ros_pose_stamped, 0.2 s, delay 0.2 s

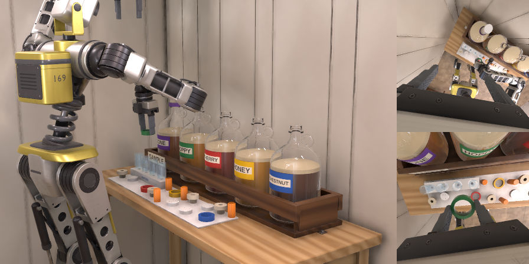R 352 -43 229, 9 -1 -100, -18 -98 -1, 51. L 427 123 671, 0 0 -100, 0 -100 0, 110. Base. Camera -1051 -1481 589, 75 63 -18, 64 -77 -1
right_pose: {position: {x: 0.3523, y: -0.0429, z: 0.2289}, orientation: {x: 0.995, y: -0.089, z: 0.045, w: 0.001}}
right_gripper: {position: 0.0510}
left_pose: {position: {x: 0.4273, y: 0.1229, z: 0.6708}, orientation: {x: 1.000, y: 0.000, z: 0.000, w: 0.000}}
left_gripper: {position: 0.1100}
base: {forward: 0.0000, left: 0.0000, turn_left: 0.000}

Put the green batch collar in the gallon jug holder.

right_pose: {position: {x: 0.4089, y: -0.0801, z: 0.3076}, orientation: {x: 0.998, y: -0.052, z: 0.041, w: 0.000}}
right_gripper: {position: 0.0410}
left_pose: {position: {x: 0.4271, y: 0.1227, z: 0.6710}, orientation: {x: 1.000, y: 0.000, z: 0.000, w: 0.000}}
base: {forward: -0.0002, left: 0.0000, turn_left: 0.000}
